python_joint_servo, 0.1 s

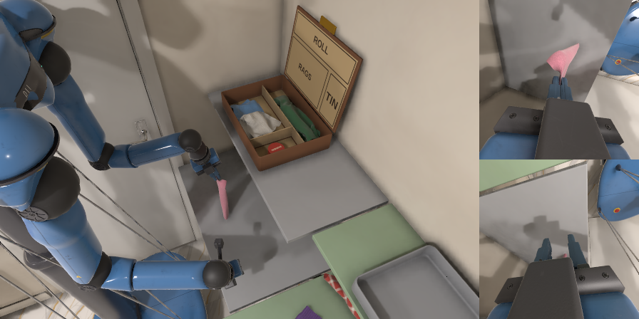R joints 20 -15 101 24 -78 69, 385 -232 121, 28 33 -90, -96 10 -26, 35. L joints -22 -4 112 -6 -93 -69, 445 93 230, 28 0 -96, -96 0 -28, 4. Torso joints 839. Base. Camera 303 -669 1196, 20 63 -75, 93 -36 -5
right.servo_j([0.350, -0.257, 1.757, 0.423, -1.358, 1.211])
right.gripper.move(0.035)
left.servo_j([-0.386, -0.067, 1.961, -0.108, -1.629, -1.207])
left.gripper.move(0.004)
torso.move(0.839)
base.move(0.000, 0.000, 0.000)

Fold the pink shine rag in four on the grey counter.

left.servo_j([-0.411, -0.125, 1.976, -0.107, -1.602, -1.184])
left.gripper.move(0.000)
